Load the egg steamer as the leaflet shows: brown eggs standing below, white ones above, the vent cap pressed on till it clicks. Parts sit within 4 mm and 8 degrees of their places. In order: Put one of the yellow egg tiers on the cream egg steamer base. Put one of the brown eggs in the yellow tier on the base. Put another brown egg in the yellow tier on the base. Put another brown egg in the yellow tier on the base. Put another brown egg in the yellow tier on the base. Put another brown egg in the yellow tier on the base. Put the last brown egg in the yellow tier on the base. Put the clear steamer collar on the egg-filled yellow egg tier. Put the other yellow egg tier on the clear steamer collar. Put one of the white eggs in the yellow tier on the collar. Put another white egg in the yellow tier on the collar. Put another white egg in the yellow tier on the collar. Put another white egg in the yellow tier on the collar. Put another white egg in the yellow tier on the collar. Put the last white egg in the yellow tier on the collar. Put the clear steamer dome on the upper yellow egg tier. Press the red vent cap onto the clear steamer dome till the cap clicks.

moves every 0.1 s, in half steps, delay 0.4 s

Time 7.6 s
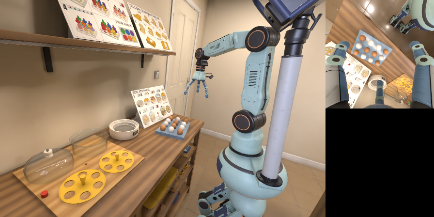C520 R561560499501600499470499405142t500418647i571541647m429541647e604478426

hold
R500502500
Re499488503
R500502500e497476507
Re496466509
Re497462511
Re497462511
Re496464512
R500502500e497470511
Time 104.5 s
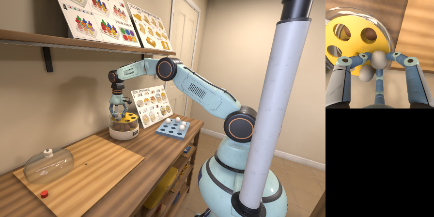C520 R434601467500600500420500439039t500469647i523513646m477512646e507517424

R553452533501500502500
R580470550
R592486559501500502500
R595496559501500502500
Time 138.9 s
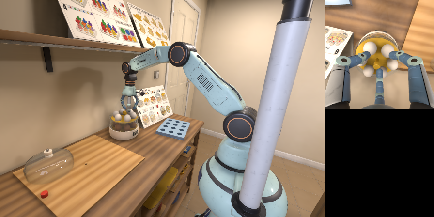C520 R450587472499600500422500437050t500467647i529516646m471517647e520500424

R428508413500492504500
R427514415500492504500
R434528423500492504500
R442540432500492504500
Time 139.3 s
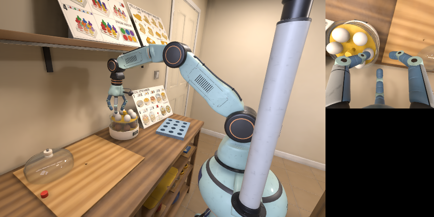C520 R434585453497600501426498433051t500467647i529516646m471517647e514502416

R461548456
R479548477
R492530491
hold
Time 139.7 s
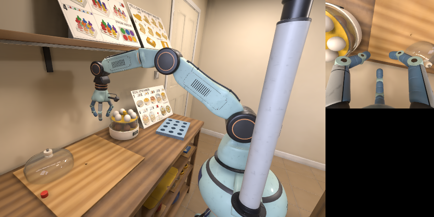C520 R420589435494600502430497429051t500467647i529516646m471517647e505508408

hold
hold
hold
B500503500
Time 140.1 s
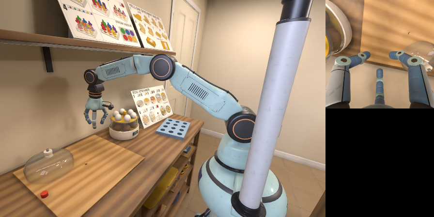C520 R415597431493600502431497428051t500467647i529516646m471517647e501514406

B500509500
B501516499
B501523499
B501528499
B501531499
